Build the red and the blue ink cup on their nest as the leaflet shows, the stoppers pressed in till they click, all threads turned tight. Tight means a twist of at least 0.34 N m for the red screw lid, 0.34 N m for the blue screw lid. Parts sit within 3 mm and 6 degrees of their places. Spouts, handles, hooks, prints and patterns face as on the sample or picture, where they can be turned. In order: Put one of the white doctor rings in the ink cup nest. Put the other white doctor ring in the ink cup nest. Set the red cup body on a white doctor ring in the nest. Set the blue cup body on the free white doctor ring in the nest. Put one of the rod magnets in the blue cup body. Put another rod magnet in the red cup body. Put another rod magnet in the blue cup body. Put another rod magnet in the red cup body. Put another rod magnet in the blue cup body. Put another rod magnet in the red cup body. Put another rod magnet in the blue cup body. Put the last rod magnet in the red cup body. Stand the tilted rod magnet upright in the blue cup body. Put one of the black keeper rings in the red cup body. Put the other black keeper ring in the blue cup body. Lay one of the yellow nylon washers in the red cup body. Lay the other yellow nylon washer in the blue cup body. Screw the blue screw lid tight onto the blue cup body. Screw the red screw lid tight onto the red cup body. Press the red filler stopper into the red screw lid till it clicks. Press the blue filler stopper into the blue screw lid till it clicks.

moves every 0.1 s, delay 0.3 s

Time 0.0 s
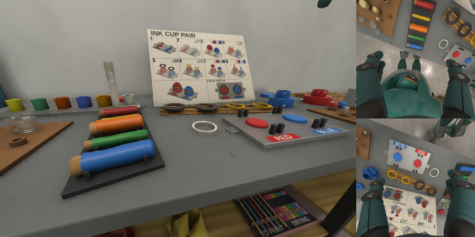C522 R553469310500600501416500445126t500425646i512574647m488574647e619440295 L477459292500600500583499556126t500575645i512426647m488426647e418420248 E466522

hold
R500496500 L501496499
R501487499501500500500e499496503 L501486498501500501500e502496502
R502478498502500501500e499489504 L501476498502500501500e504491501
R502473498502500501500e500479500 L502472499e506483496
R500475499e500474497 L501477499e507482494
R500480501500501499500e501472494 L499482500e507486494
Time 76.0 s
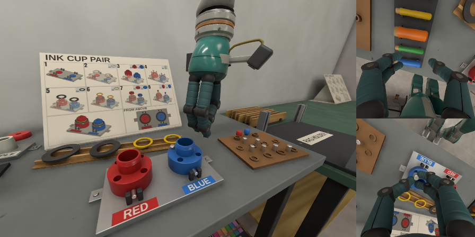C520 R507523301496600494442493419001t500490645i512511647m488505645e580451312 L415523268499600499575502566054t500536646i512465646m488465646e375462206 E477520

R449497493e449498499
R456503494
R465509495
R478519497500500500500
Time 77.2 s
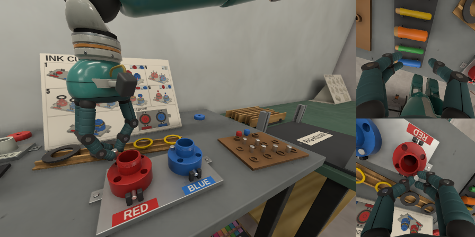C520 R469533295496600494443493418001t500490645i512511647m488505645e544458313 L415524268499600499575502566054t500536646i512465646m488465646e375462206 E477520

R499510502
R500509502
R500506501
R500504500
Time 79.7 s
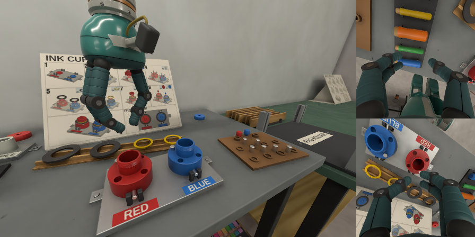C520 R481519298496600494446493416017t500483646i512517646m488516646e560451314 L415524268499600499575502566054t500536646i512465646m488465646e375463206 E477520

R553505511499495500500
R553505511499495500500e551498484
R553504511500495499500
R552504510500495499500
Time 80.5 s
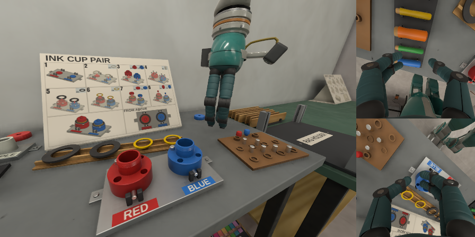C520 R527522309497600494460493409017t500483646i512516646m488516646e605451301 L415524268499600499575502566054t500536646i512465646m488465646e375462206 E477520

R552504511500495499500
R552505511500495500500
R550507511500495500500
R542512509501496500500
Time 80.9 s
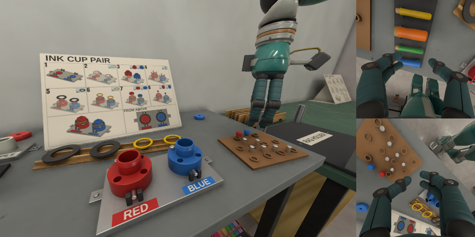C520 R550524314498600493467493406017t500483646i512516646m488516646e621450287 L415524268499600499575502566054t500536646i512465646m488465646e375462206 E477520

R532517507501497499500
R520521505500498499500
R511523503
R504519501500499500500
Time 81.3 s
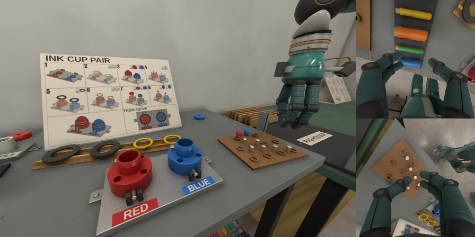C520 R570529319497600493473493404017t500483646i512516646m488516646e628448277 L415524268499600499575502566054t500536646i512465646m488465646e375462206 E477520

R501513501
R500506500
hold
hold
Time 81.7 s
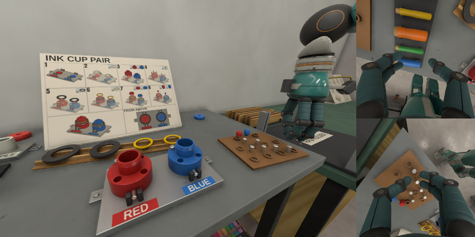C520 R574537320498600493475492404017t500483646i512516646m488516646e628450278 L415524268499600499575502566054t500536646i512465646m488465646e375462206 E477520

hold
R499506500500492500500
R499513500500486500500
R499517500500490499500
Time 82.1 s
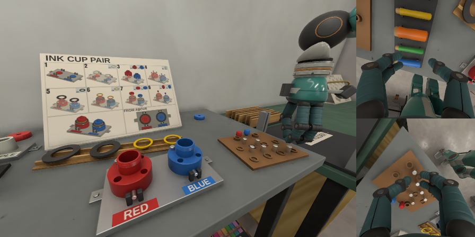C520 R574538320498600493475493404017t500483646i512516646m488516646e628450278 L415524268499600499575502566054t500536646i512465646m488465646e375462206 E477520

R500516500
R500510500500499500500
hold
hold
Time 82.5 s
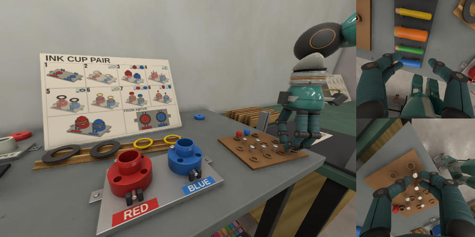C520 R574545320500600493488493401017t500483646i512516646m488516646e626452281 L415524268499600499575502566054t500536646i512465646m488465646e375462206 E477520

Rt500504500i500497500m500496500
Rt500505500i500496500m500495500
Rt500505500i500496500
Rt500505500i500496500m500495500
Rt500505500i500496500m500495500
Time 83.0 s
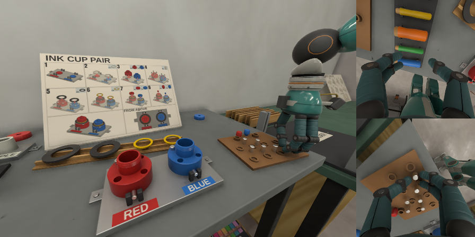C520 R574545320499600493489493401014t500484646i512515646m488515647e626453281 L415524268499600499575502566054t500536646i512465646m488465646e375462206 E477520

Rt500503500i500496500m500495500
Rt500500499i500501500m500495500
Rt500503498i500498499m500499499
Rt500507497i500495498m500498498
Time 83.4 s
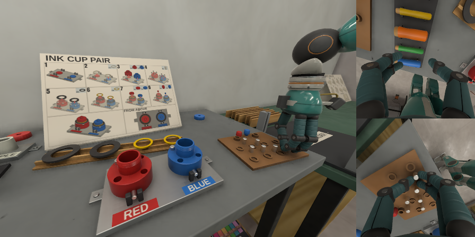C520 R574545320499600493488493401004t500489646i512512647m488508647e626453281 L415524268499600499575502566054t500536646i512465646m488465646e375462206 E477520

hold
Ri500494498
Rt500504499
hold
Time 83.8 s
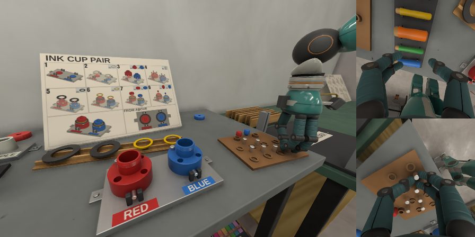C520 R574545320499600493488493401001t500491645i512513647m488505645e626453281 L415524268499600499575502566054t500536646i512465646m488465646e375462206 E477520

hold
R500493500
R500484500
R498471499
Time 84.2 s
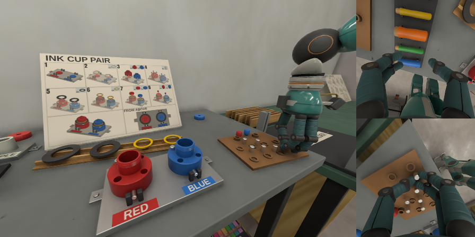C520 R574545320499600493488493401000t500491645i512513647m488505645e626453281 L415524268499600499575502566054t500536646i512465646m488465646e375462206 E477520

R494463498500499500500
R484465495500495500500
R472474492500491500500
R460484489500488500500e486500519
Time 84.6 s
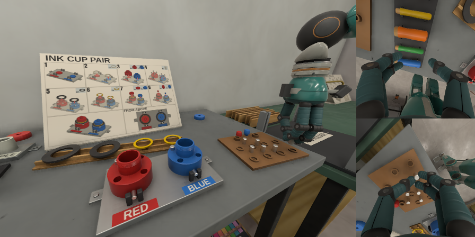C520 R573534320499600493489493401000t500491645i512513647m488505645e628449278 L415524268499600499575502566054t500536646i512465646m488465646e375462206 E477520

R451492487499486500500e478500529
R447495486500485500500e472503534
R448495486500485500500
R448496485500485500500
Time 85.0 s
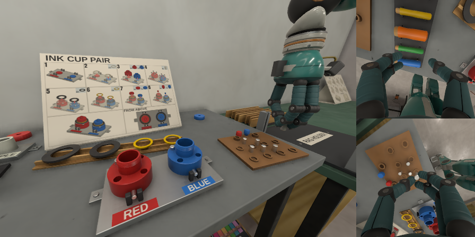C520 R557526315501600493506493400000t500491645i512513647m488505645e622449285 L415524268499600499575502566054t500536646i512465646m488465646e375463206 E477520

R448496486500485500500
R448496486500484500500
R448496486500484500500e451501528
R448496485500485500500i500493497e448499524
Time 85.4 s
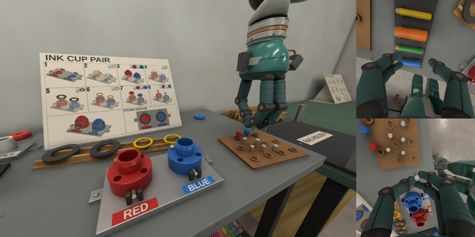C520 R534523308502600494529493405000t500491645i512513647m488505645e606451300 L415523268498600499575502566054t500536646i512465646m488465646e375462206 E477520

R449497485500485500500e447502520
R454501487500487500500e452502514
R462507490500489501500
R475516494500492501500
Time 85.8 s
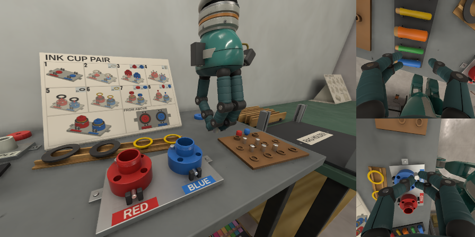C520 R511522301504600494551493414000t500491645i512512647m488505645e583452311 L415523268498600499575502566054t500536646i512465646m488465646e375462206 E477520

R488524497500496500500
R496522499
R499515500
R500508500
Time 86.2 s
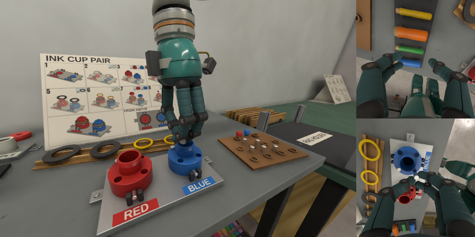C520 R499529297505600495561493421000t500491645i512512647m488505645e570456315 L416524268499600499575502566054t500536646i512465646m488465646e375463206 E477520

hold
hold
hold
R501504500
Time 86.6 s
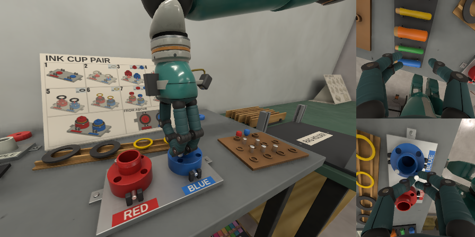C520 R499533297504600495561493421000t500491645i512512647m488505645e569459315 L415524268499600499575502566054t500536646i512465646m488465646e375462206 E477520

R501508499
R500509499
R500506500
R500504501
R500504500
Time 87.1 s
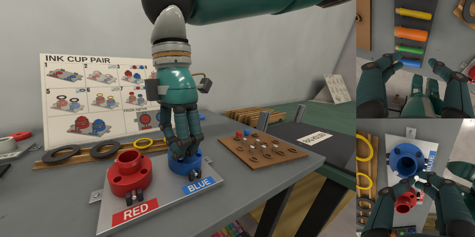C520 R499536297504600495561493421000t500491645i512512647m488505645e569460315 L415524268499600499575502566054t500536646i512465646m488465646e375463206 E477520

hold
hold
hold
R500500501500499500500t500502499i500496499
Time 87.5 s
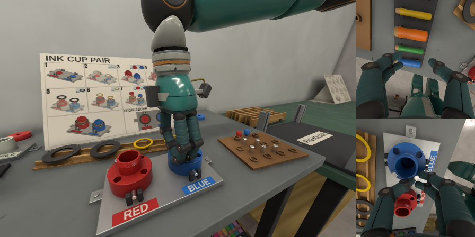C520 R499537297504600495561493421000t500491645i512512647m488505645e569461315 L415524268499600499575502566054t500536646i512465646m488465646e375462206 E477520

Rt500499500i500499500
Rt500498500i500502500m500502500
Rt500497500i500503500m500503500
Rt500496500i500504499m500505500
R500498500t500493500i500505500m500507501
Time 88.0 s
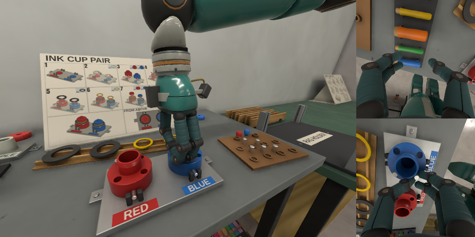C520 R499537297504600495561493421002t500490645i512513647m488505645e569461315 L415524268499600499575502566054t500536646i512465646m488465646e375463206 E477520

R500492500t500492500i500502500m500507501
R500485500500501500500t500495500i500499500m500506501
R504475501t500499500m500504501
R511470503i500499500m500503501
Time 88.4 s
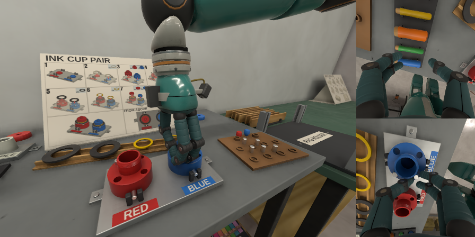C520 R499536297504600495561493421012t500485645i512518647m488510645e569460315 L415524268499600499575502566054t500536646i512465646m488465646e375463206 E477520

R523477508499501500500
R536489512
R545498515500502500500
R549503516500502500500e548496483
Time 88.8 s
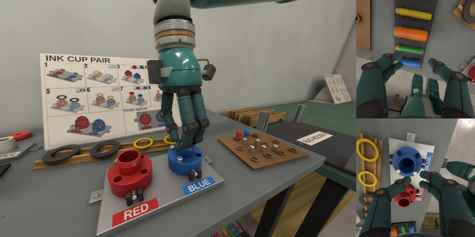C520 R502526298504600495561493421016t500482645i512516647m488515646e576454313 L415524268499600499575502566054t500536646i512465646m488465646e375462206 E477520

R551505517500502500500e547496479
R551506518e545498476
R551505518500502500500e542497473
R551506518
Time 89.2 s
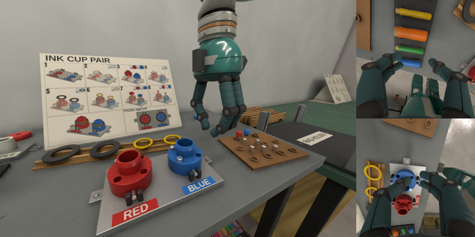C520 R522525306504600495558493419016t500483645i512516647m488516646e597453306 L415524268499600499575502566054t500536646i512465646m488465646e375463206 E477520

R548508517500502500500
R543510516
R531516512
R519522507
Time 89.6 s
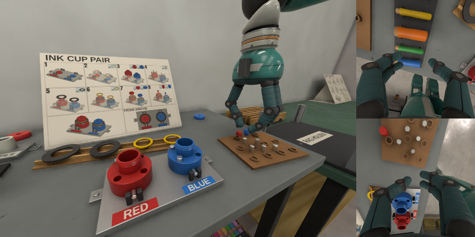C520 R545527314504600494556493418016t500483645i512516647m488516646e615452294 L415524268499600499575502566054t500536646i512465646m488465646e375462206 E477520

R509520503500501499500
R503514501
R500507500
hold
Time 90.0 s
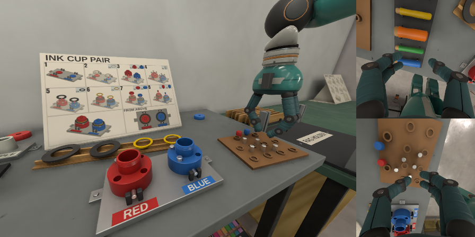C520 R556535319504600494555493417016t500483645i512516647m488516646e619453290 L415524268499600499575502566054t500536646i512465646m488465646e375462206 E477520

hold
R499501500
R499502500
R501506501
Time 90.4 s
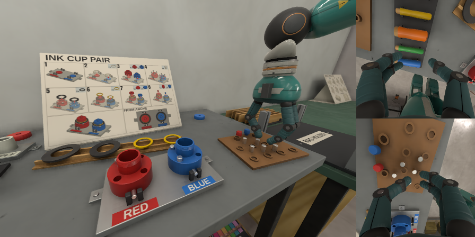C520 R557538319504600494555493417016t500483645i512516647m488516646e619454291 L415523268499600499575502566054t500536646i512465646m488465646e375462206 E477520

R501512501
R501516501
R501516501
R500510500
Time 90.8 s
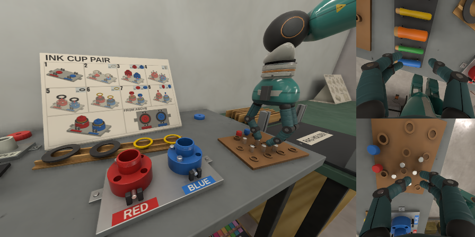C520 R557540319504600494555493417016t500483645i512516647m488516646e618454291 L415524268499600499575502566054t500536646i512465646m488465646e375462206 E477520

hold
R500500500
hold
Rt500504500i500496500m500496500
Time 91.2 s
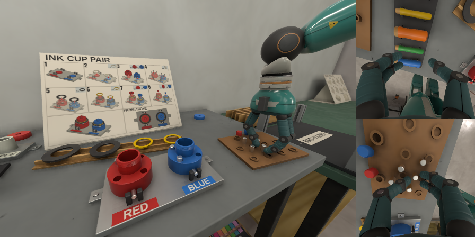C520 R557545319504600494555493417016t500483645i512516647m488516646e618457293 L415523268499600499575502566054t500536646i512465646m488465646e375462206 E477520

Rt500505500i500495500m500495500
Rt500505500i500495500
Rt500505500i500495500m500495500
Rt500505500i500495500m500495500
Rt500499500i500499500m500495500
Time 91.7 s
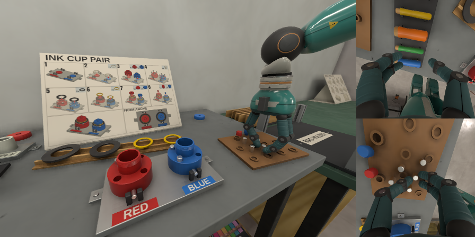C520 R557545319504600494555493417008t500487645i512512647m488512647e618457292 L415524268499600499575502566054t500536646i512465646m488465646e375462206 E477520

Rt500499500m500495500
Rt500504498i500496498m500499499
Rt500508497i500494498m500498498
hold
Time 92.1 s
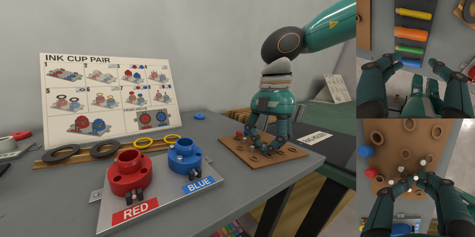C520 R557545319504600494555493417005t500487646i512512647m488507647e618457292 L415524268499600499575502566054t500536646i512465646m488465646e375462206 E477520

Ri500494498
Ri500493497
hold
hold
